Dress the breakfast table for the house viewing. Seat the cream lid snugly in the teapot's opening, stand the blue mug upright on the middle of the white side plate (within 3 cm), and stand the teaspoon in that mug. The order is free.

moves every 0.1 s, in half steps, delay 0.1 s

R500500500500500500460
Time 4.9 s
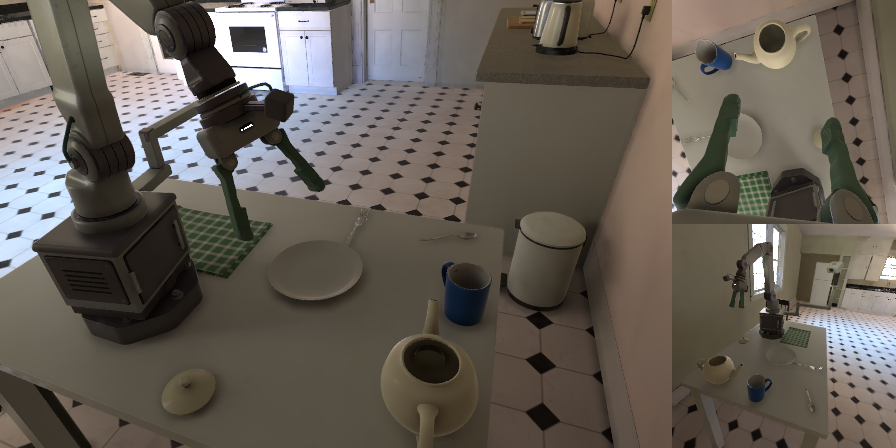C533 R478566367536592487427519434100

R493510500500502500460
R482524499500504500460
R469542498499510502468
R458556496495522504500
R456556495494530506500
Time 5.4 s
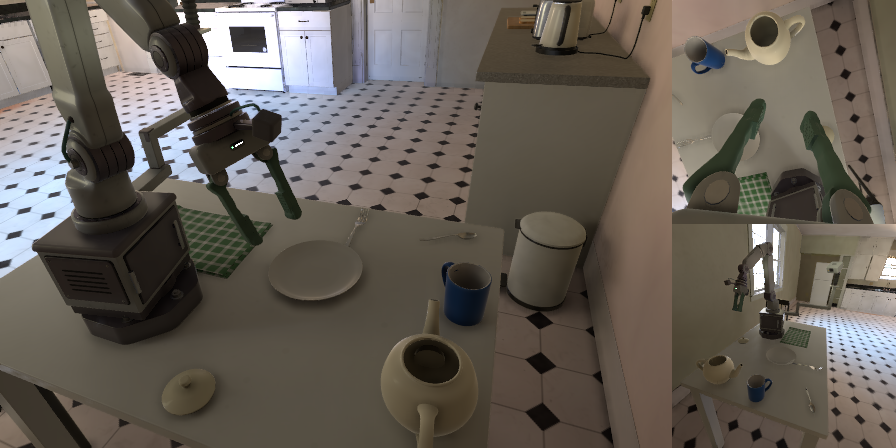C533 R473573366535592484423518438045

R463546496495532504500
R469538498495530504500
R475534499495526504500
R478530498495526504500
R476528497495526504500
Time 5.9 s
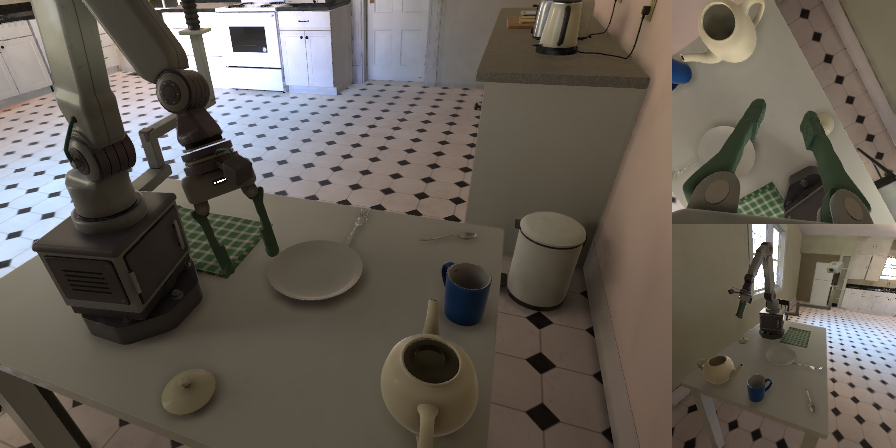C533 R464584366525593472409512460045

R476528497495524504500
R479530497496524502500
R476530497496526502500
R473532498495526504500
R473534498495528504500
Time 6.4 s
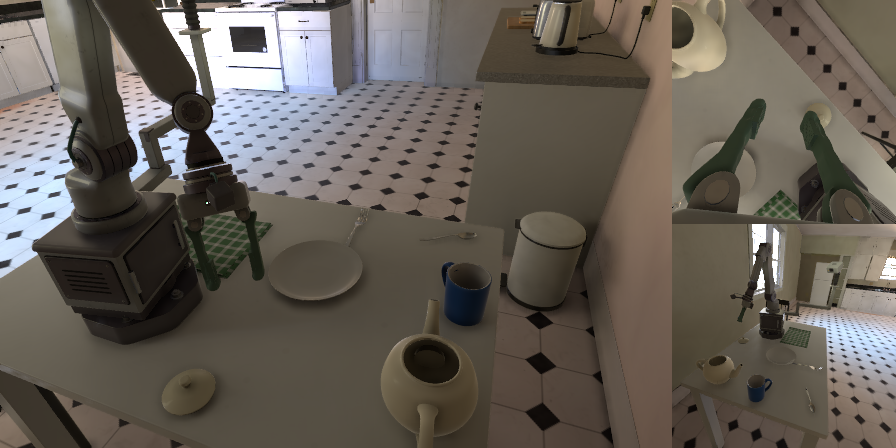C533 R457593365513592462402507484045

R472536497495532504500
R469540498495534504500
R466542498495534504500
R464542497492536505500
R464542497492536505500
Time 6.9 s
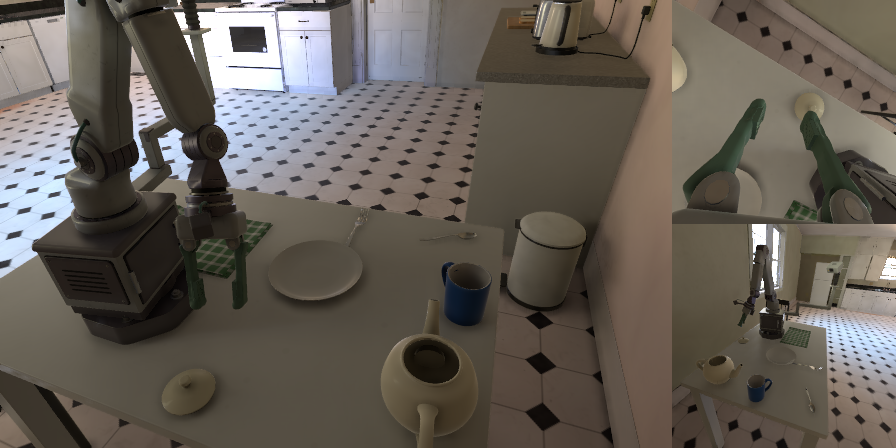C533 R448604364496590456401503514045

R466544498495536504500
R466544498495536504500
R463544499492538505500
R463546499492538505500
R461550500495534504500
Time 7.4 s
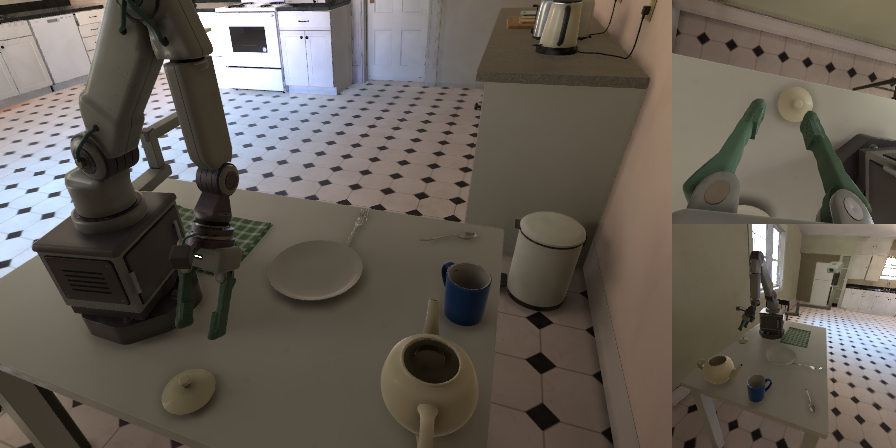C533 R439615364479587455410501543045

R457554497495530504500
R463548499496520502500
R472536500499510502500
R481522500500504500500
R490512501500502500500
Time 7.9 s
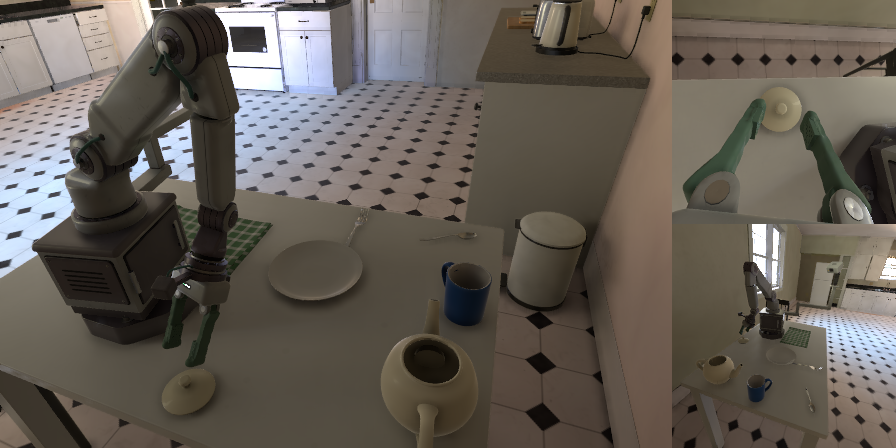C533 R430627363468585458420500560045

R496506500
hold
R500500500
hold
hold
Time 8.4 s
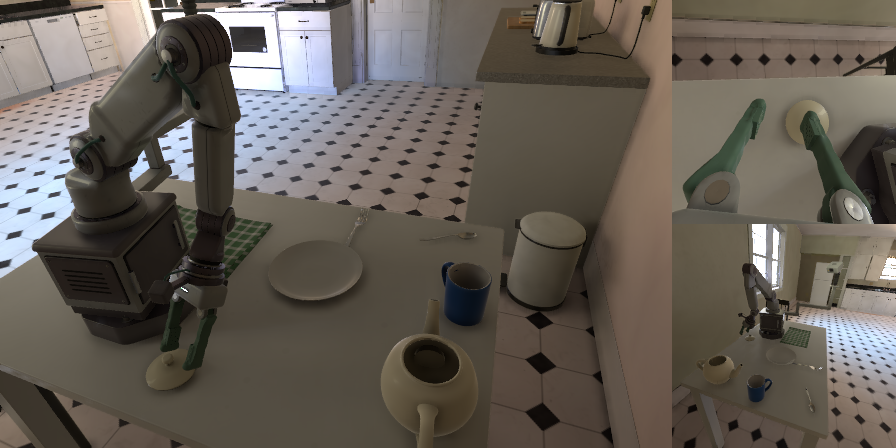C533 R429628363468585458420500560045

hold
R492500509497504501500
R481500519495510504500
R472500530492516509500
R467500536488522512500
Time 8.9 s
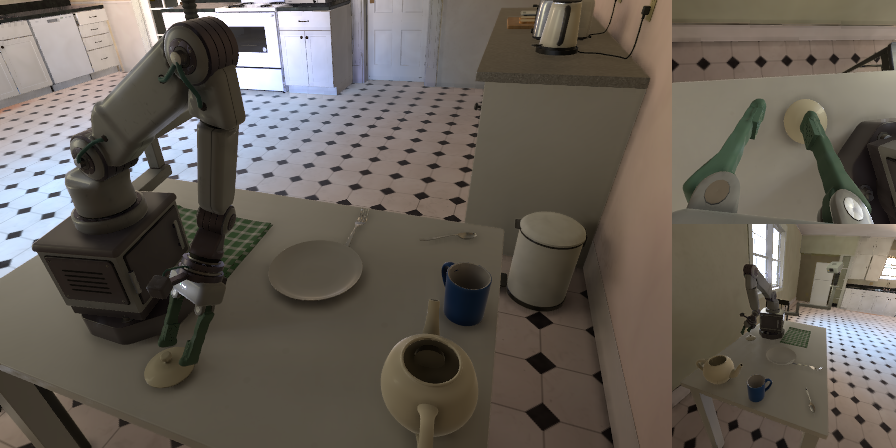C533 R426628367462582457424500565045

R468500534489520510500
R475500527491516506500
R482500517495510504500
R489500510
hold
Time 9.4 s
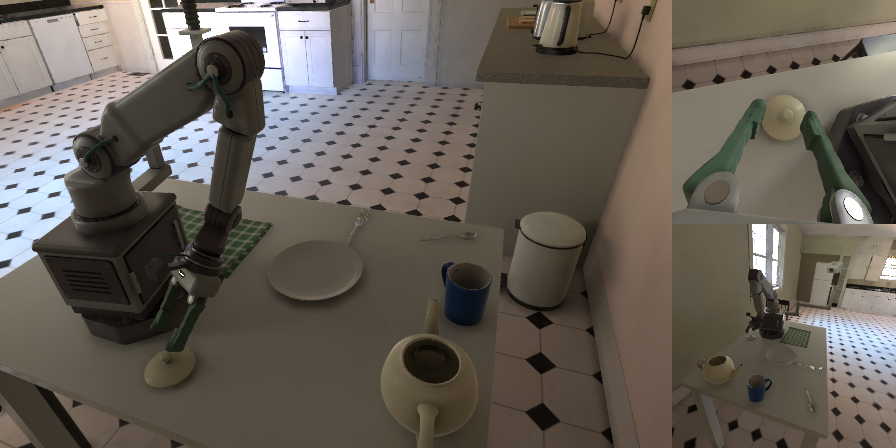C533 R419628373453577457433501574045

hold
hold
R492514502
R482530503
R475546499
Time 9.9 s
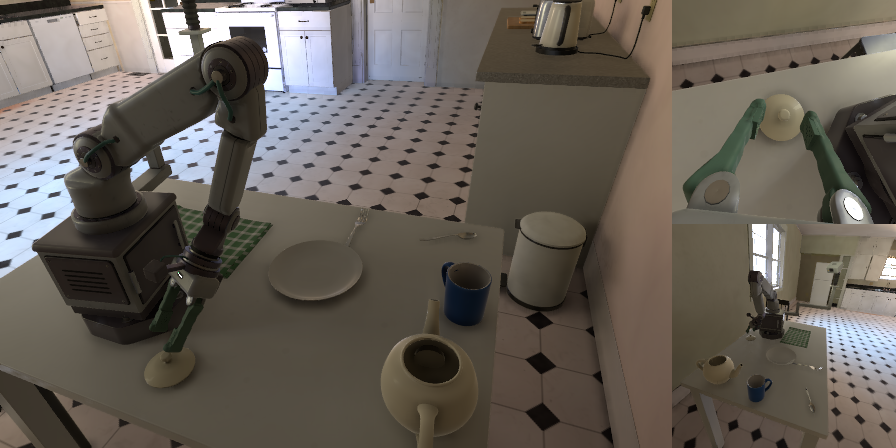C533 R417631374453577457433500574045

R477554495
R483546494
R490530494
R497514498
R500504500
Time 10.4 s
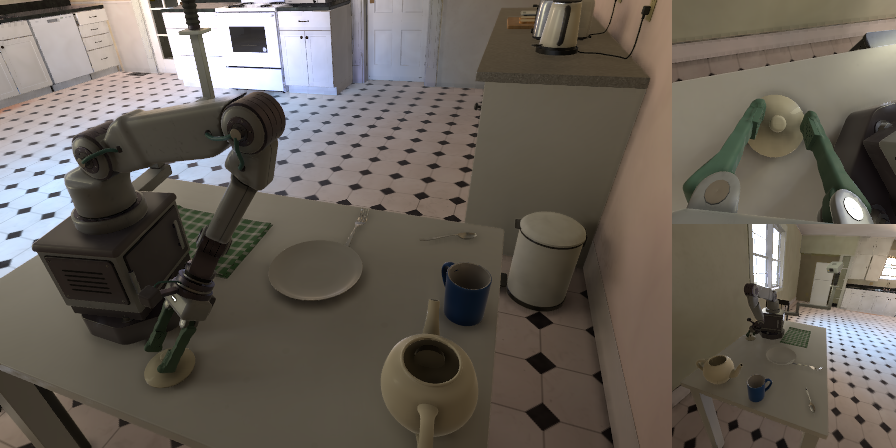C533 R413641372453577457433500574045

hold
hold
R504498498500500500487
R506498494
R506500494
hold
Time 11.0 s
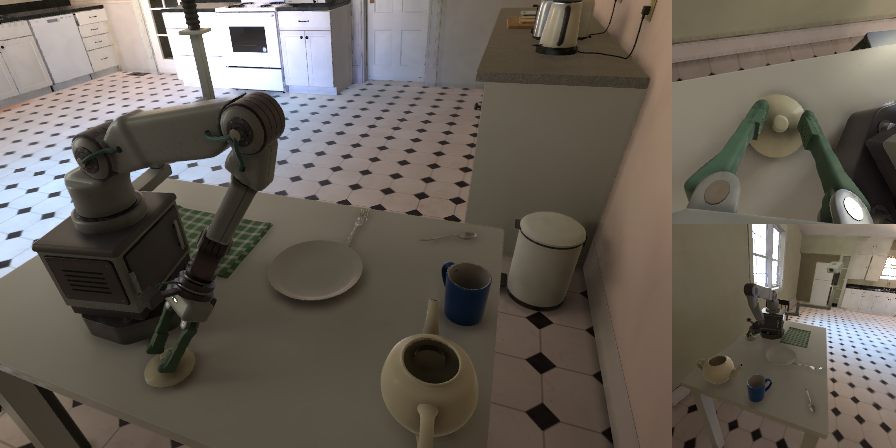C533 R414641372453577457433500574033

hold
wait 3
R500500500500500500468
hold
hold
hold
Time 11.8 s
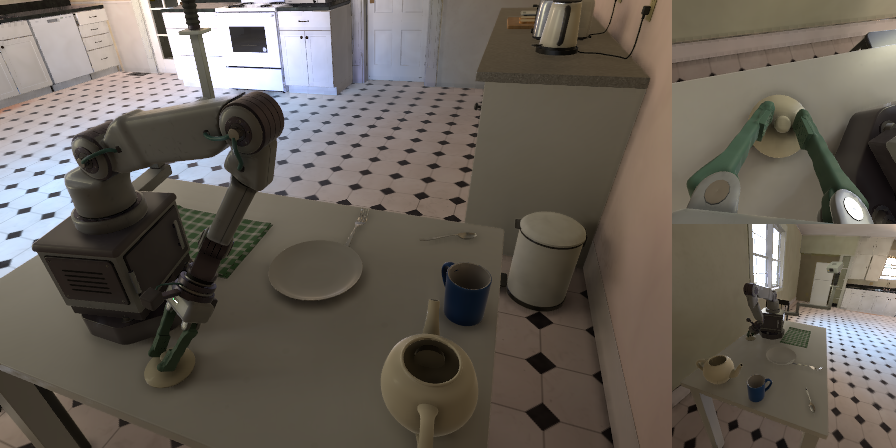C533 R414641372453577457433500574018

hold
hold
R500492500
R502476501
R515460498499498502500
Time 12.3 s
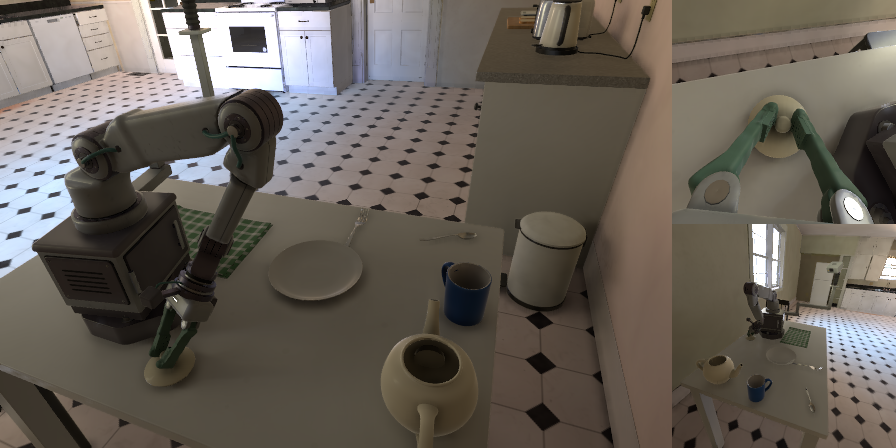C533 R415638372453577457433500574017

R537446497499492502500
R561442495500482500500
R581448493500470500500
R594456491500458500500
R601462491500448500500
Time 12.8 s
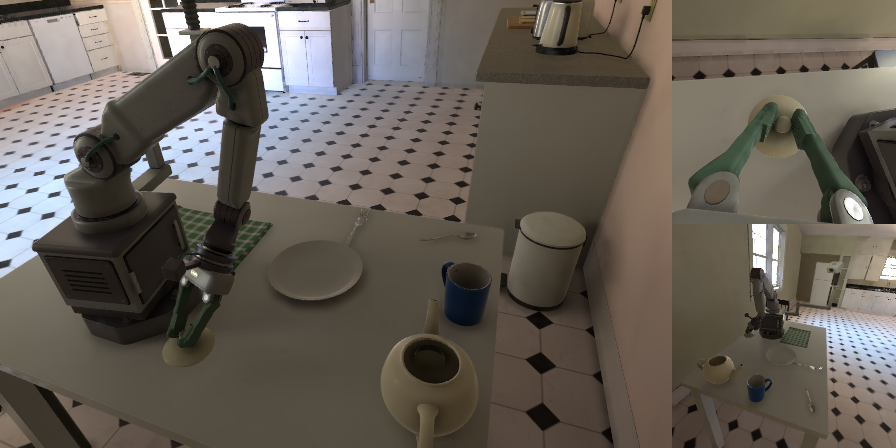C533 R429626370460577450422500562017

R604466490500442500500
R604468490499442502500
R604468490500442500500
R605470493498442499500
R605470493498442499500
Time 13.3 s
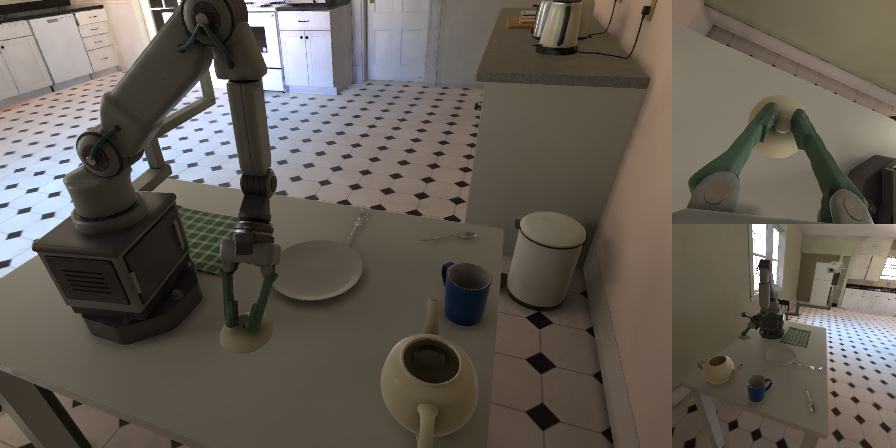C533 R457617368491577437401500514017

R605470493500444500500
R605468493501444498500
R604468495501442498500
R604468495500444500500
R604468495498448499500
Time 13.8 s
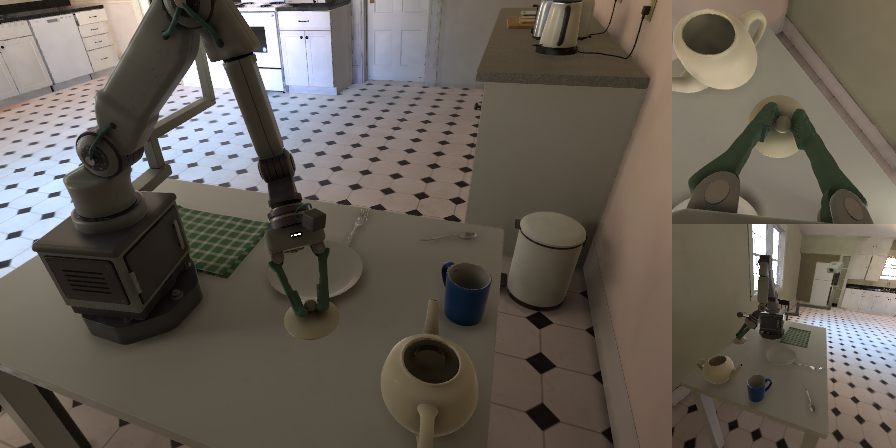C533 R488608367527577442410500457017

R596470495499456497500
R586474496501470498500
R569480495500484500500
R546486497500492500500
R528492500
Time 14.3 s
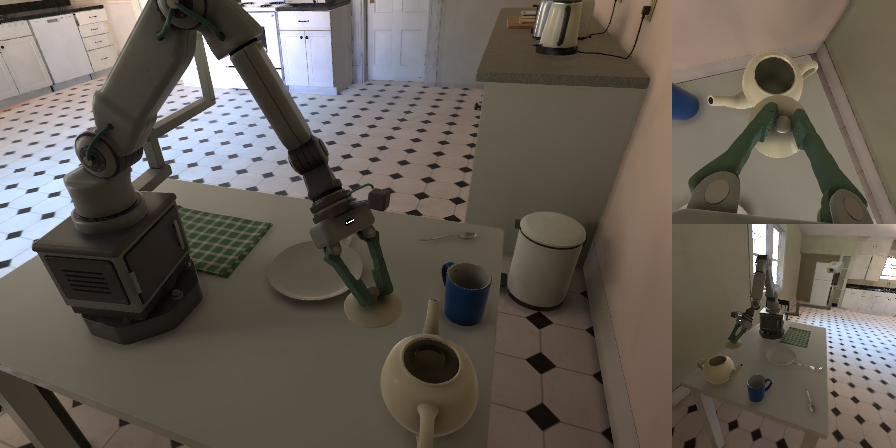C533 R509602365541577450423500436017

R514496499
R505498499
hold
R500500500
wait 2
R511502490
R523506477
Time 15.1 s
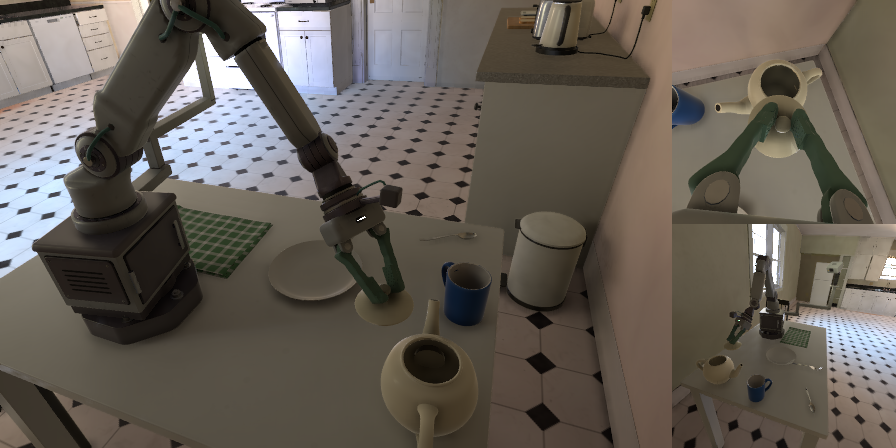C533 R511601365541576450423500436017

R540510461502500501500
R553512448
R556520445
R550528453
R533534469
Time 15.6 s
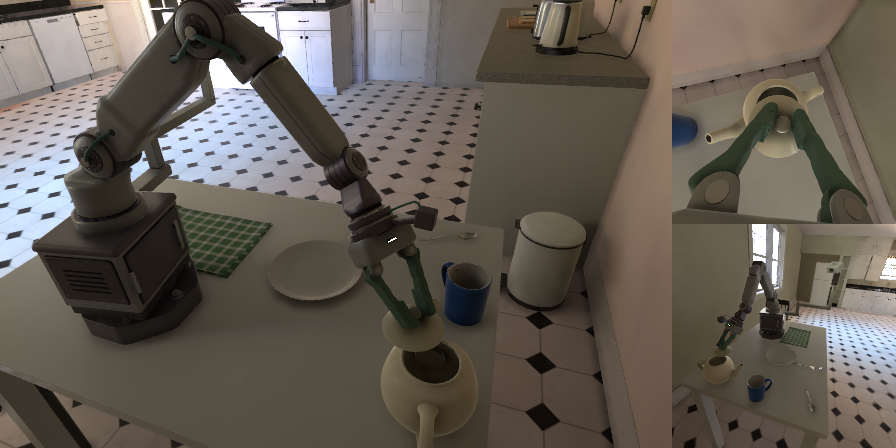C533 R523606353540577451423500436017

R517534484
R506528494
R501520498
R500514500
R500514500502500501500
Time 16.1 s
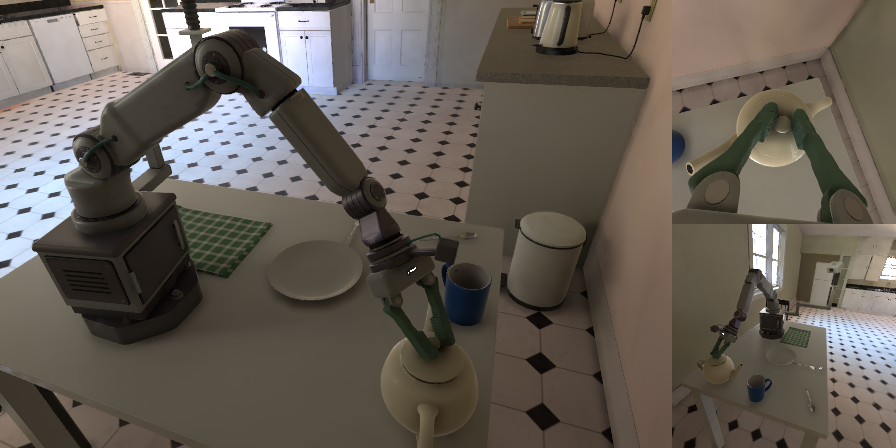C533 R527613350541577451423500436017

hold
hold
hold
R501508498
R501510498
R501510498500500500500
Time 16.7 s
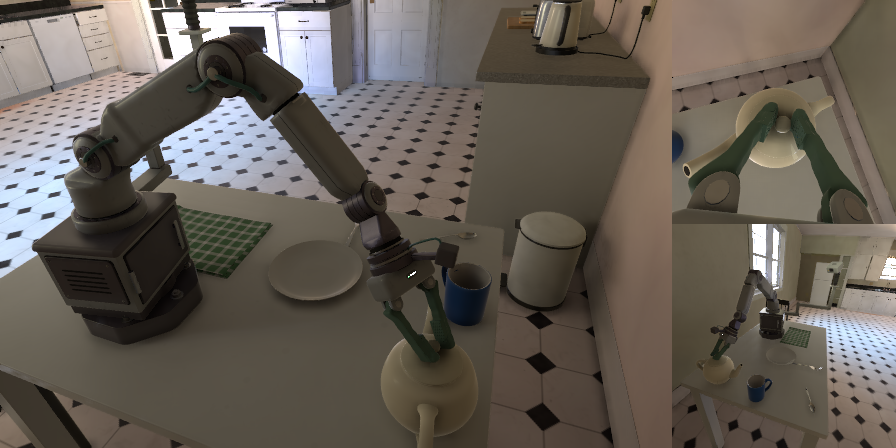C533 R527614350541577451423500436017

hold
hold
R498506499
R497504501
R497502501
R497500501
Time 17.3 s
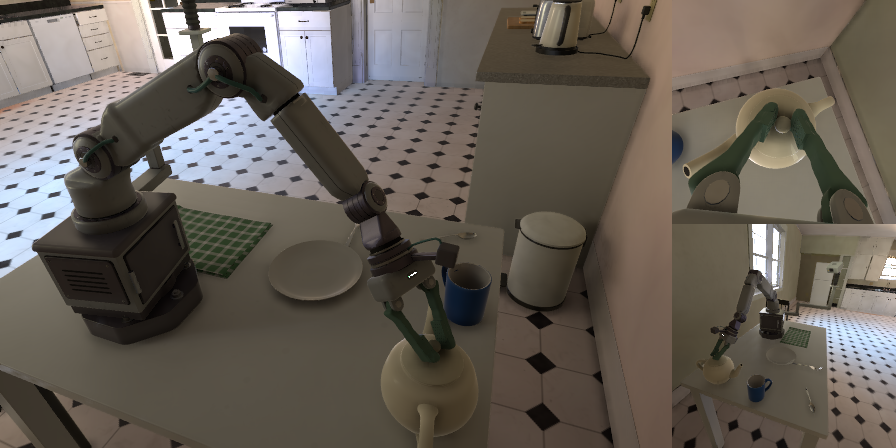C533 R527614350541577451423500436017

hold
hold
R499500502500500500540
R499500502500500500540
R499500502500500500540
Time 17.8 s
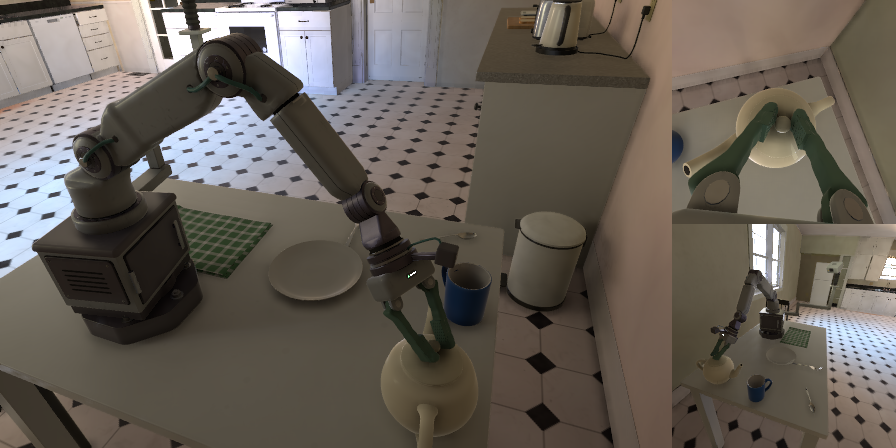C533 R527614350541577451423500436023

R500498500500500500540
R500500500500500500540
R500500500500500500531
hold
hold
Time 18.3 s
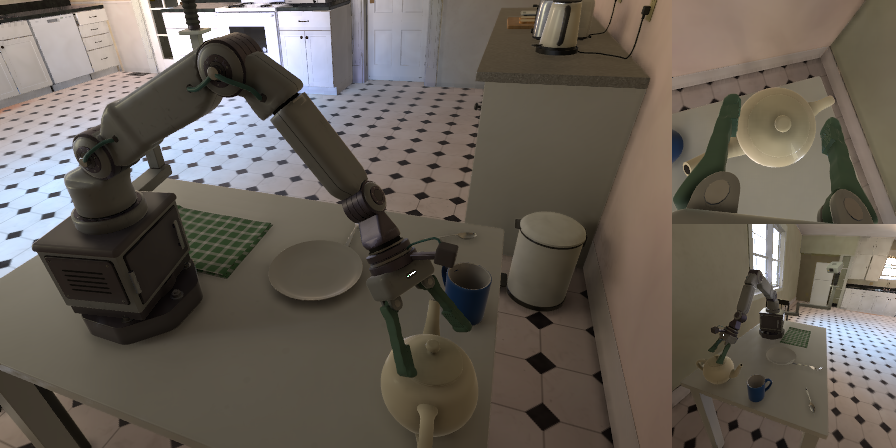C533 R526614350541577451423500436100

R500496500
R497484505
R496468514
R505462538501498503500
R519466561502494504500
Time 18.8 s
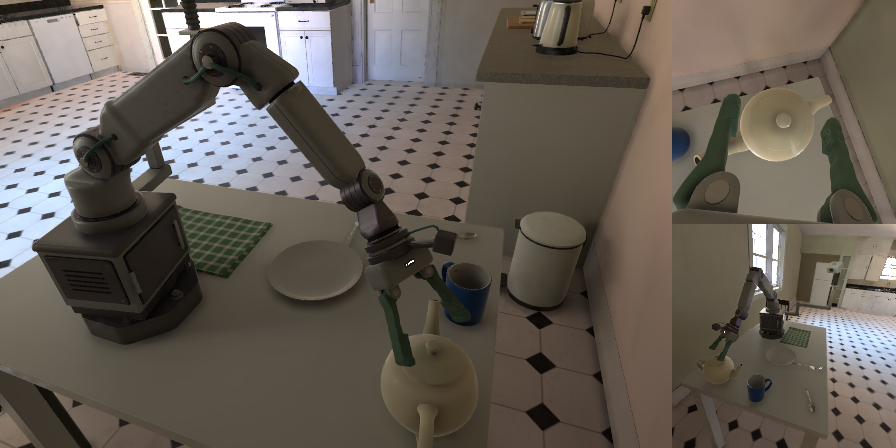C533 R526609353541577451423500436100

R536480580506486506500
R546494591506480509500
R551502598508478510500
R551504598510476511500
R552510597510476511500
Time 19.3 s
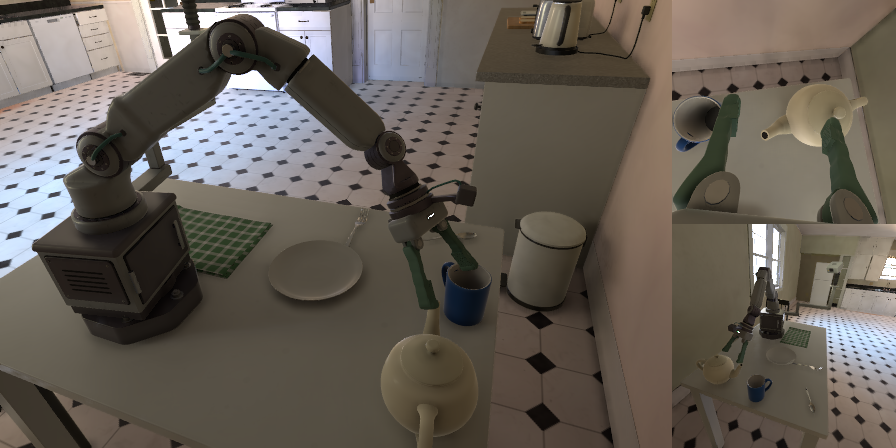C533 R537606376542583462434499425100

R550520595508476510500
R544534585508478507500
R536542568508482507500
R523540547505490503500
R516532528502496501500
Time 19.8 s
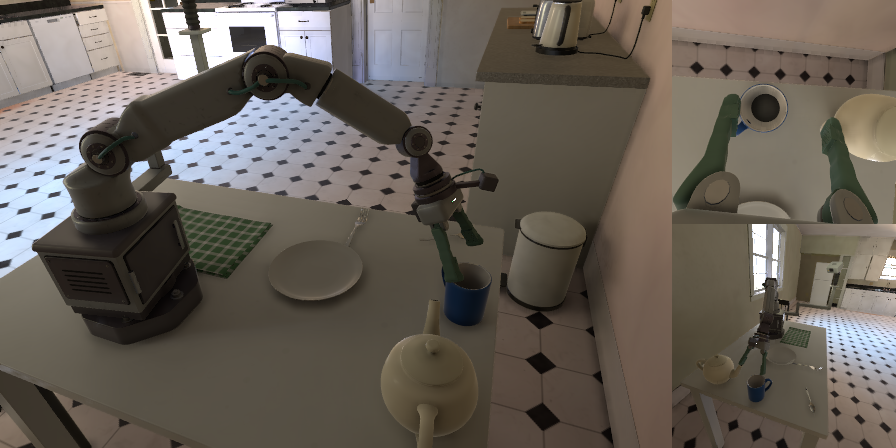C533 R549614399540588476449500414100

R509520512500498500500
R503510507
hold
hold
hold
R505514499
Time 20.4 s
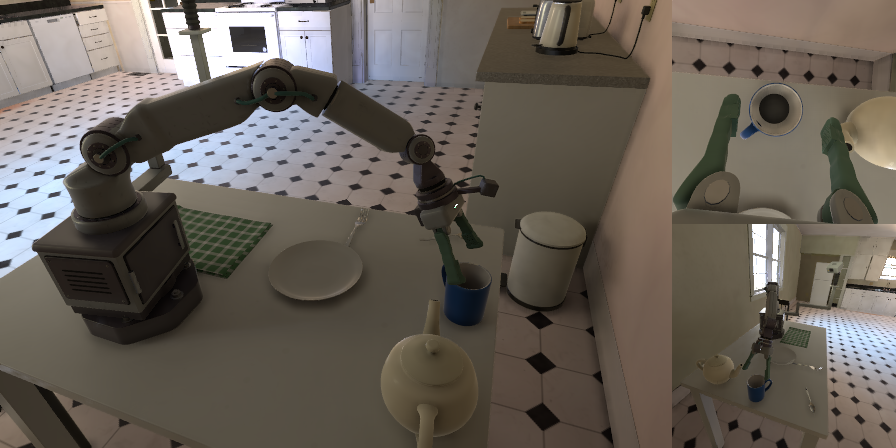C533 R550617401541588476450500413100

R512530500
R516548500
R519560500
R516560496
R513552494
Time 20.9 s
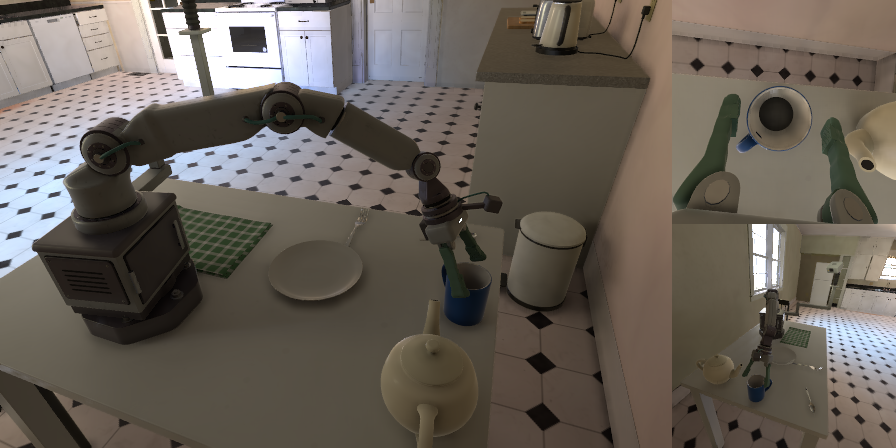C533 R553629401540588476450500413100

R509538496
R507524497
R504512498
hold
R500500500
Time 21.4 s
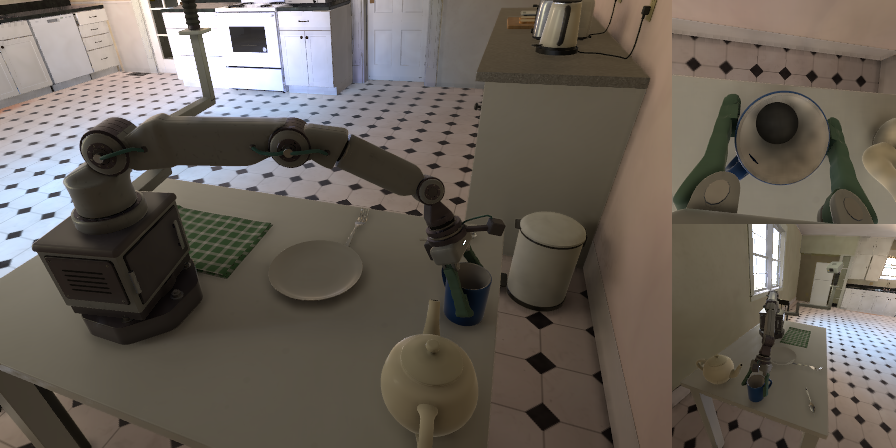C533 R555636400541588476450500413100

hold
R500500500500500500460
hold
hold
hold
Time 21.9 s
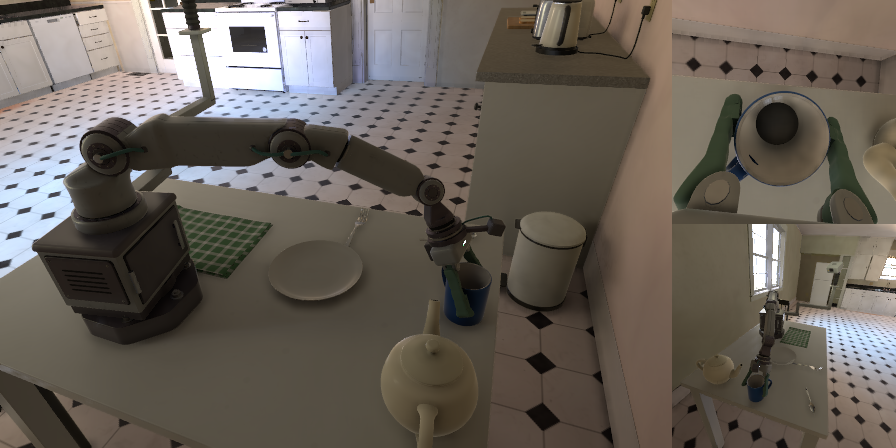C533 R555636400541588476450500413092

R500496500
R497482501
R493466503
R480460509
R466460517500498500500
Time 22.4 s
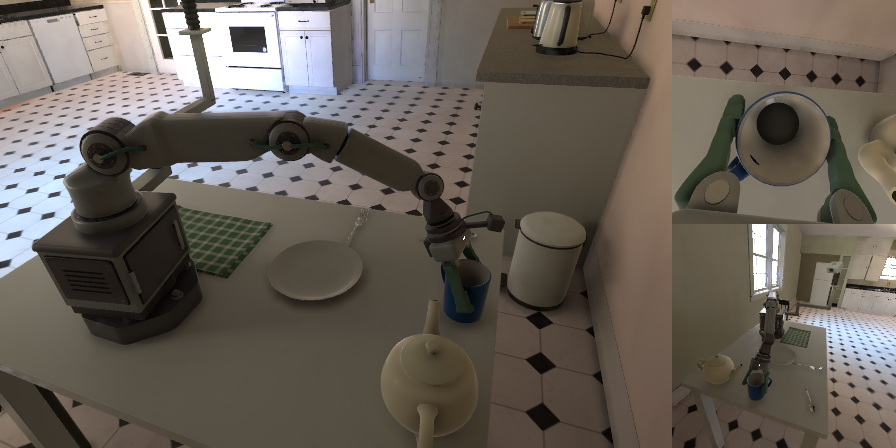C533 R554632400541588476450500413091

R456464523500496500500
R444472527500494500500
R436480529502494501500
R429486532501492503500
R427492533499490502500
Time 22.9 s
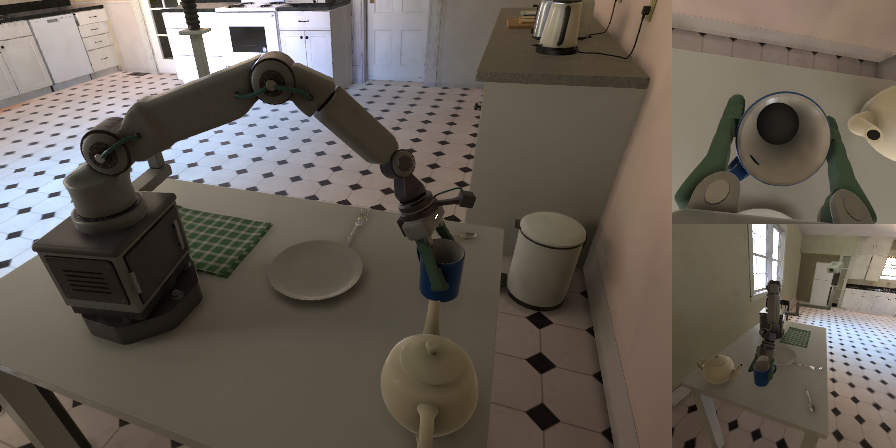C533 R542624406543588478454500411091

R428494534499490502500
R435496531501492503500
R442498526502494501500
R446500524500494500500
R448500525500494500500
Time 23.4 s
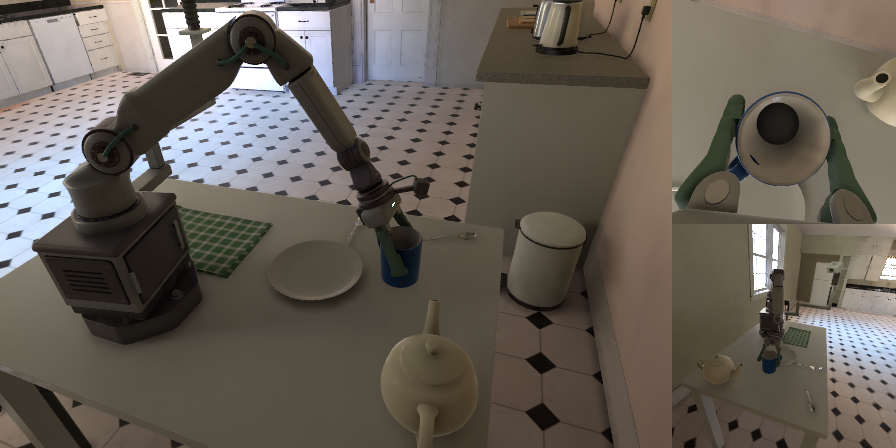C533 R524623414544588482461500408091

R448498525500494500500
R442496526500492500500
R435496531502490501500
R427496533502490501500
R415496540499490502500
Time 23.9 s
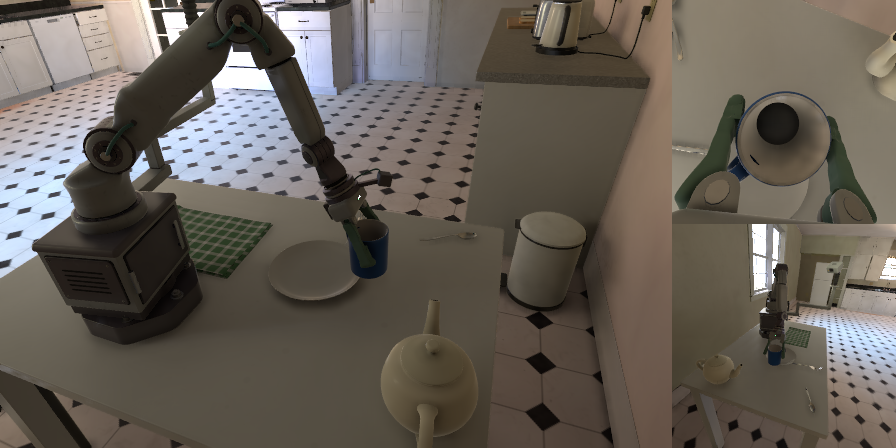C533 R509622422545588485468500405091

R409498543499488502500
R410504541502490501500
R423510535502494501500
R448516525
R471518513
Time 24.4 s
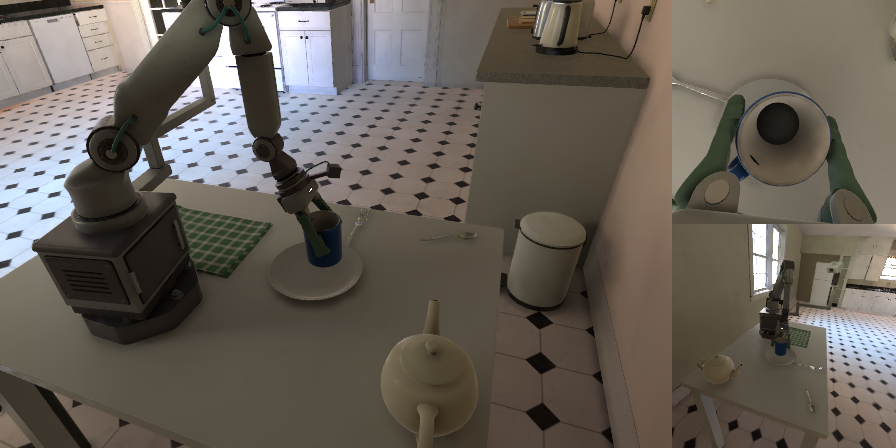C533 R486622432546588489477500403091

R488514504
R498508503
hold
R500500500500498500500
hold
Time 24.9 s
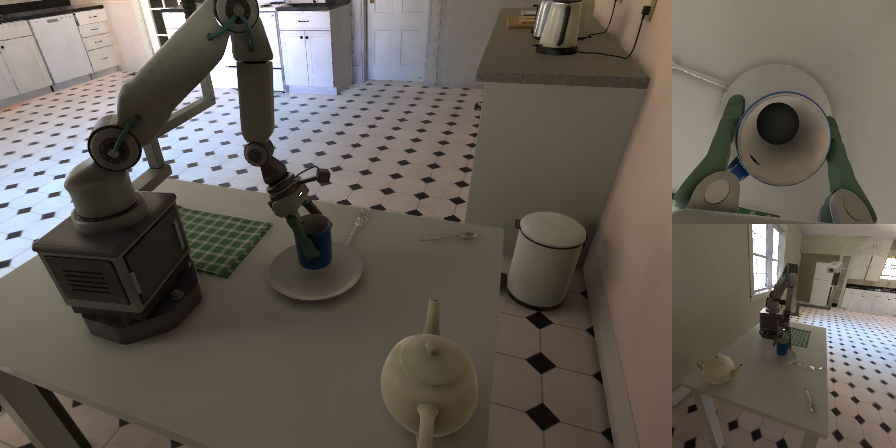C533 R482626434546588489477500403091

hold
R502510497
R503524495
R503534495
R502536497
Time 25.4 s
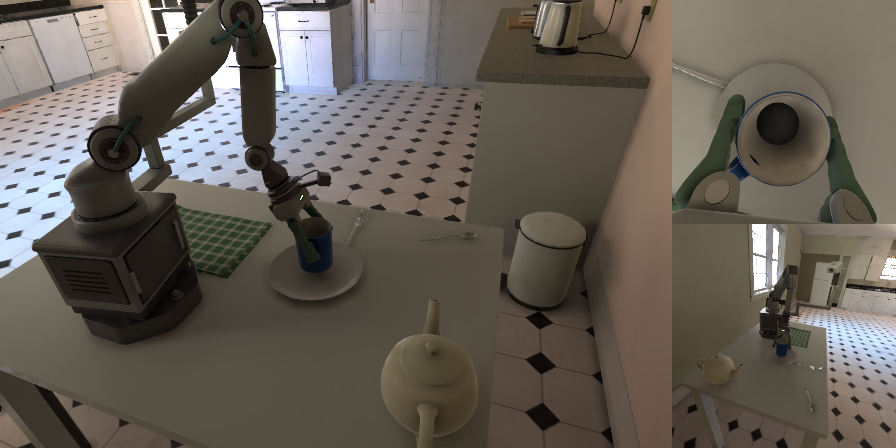C533 R482629433546588490478500402091

R501528498
R500518500
hold
hold
R500508500500500500510
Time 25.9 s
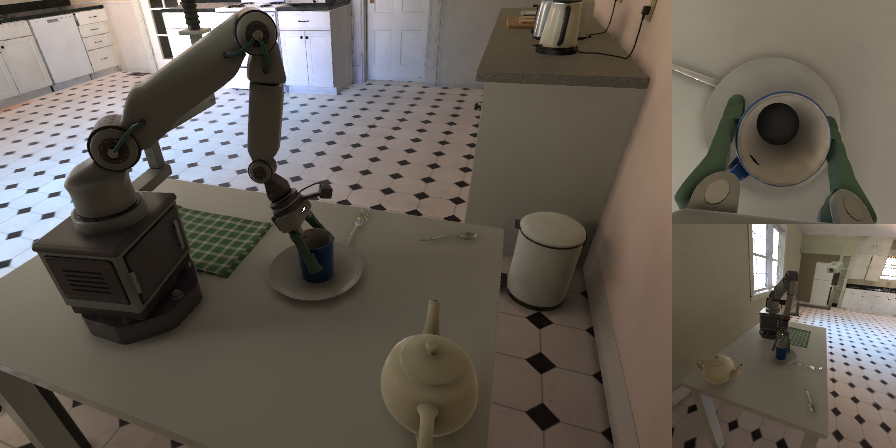C533 R483634433546588489478500402091

hold
R500506500
hold
R497496501
R495480501
